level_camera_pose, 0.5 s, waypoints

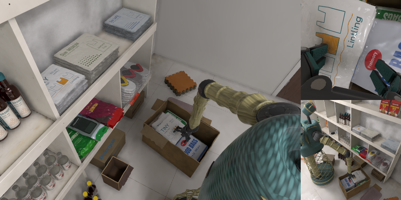R 384 1507 889, -24 95 20, 73 31 -61, 112. Camera 1782, 6 76 65, 100 -8 0
R596877472476595520573531439112

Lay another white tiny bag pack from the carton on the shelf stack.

R591875476465589529569545444112
